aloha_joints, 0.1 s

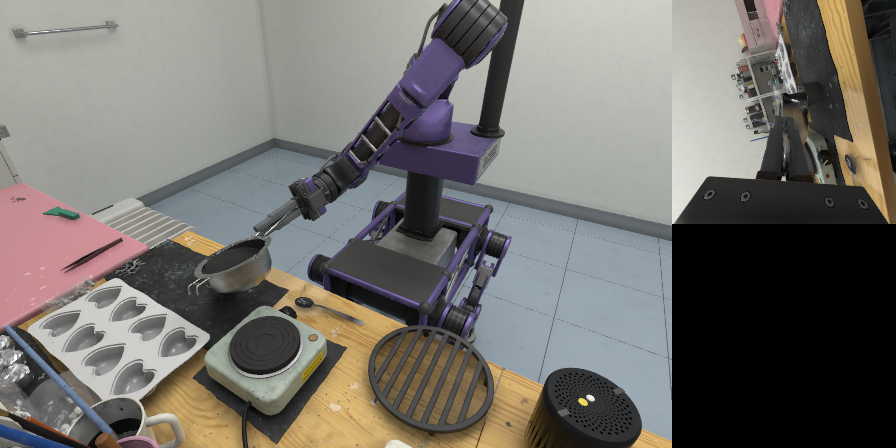R joints -34 64 -42 133 13 -76 -32, 562 -100 108, 95 -23 -20, -10 36 -93, 4. Torso joints 74. Camera 992 366 501, -70 -48 -53, -55 83 -2
[-0.586, 1.118, -0.726, 2.330, 0.234, -1.324, -0.557, 0.05, 0.074]

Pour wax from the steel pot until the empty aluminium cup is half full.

[-0.578, 1.118, -0.722, 2.331, 0.233, -1.338, -0.545, 0.00, 0.074]
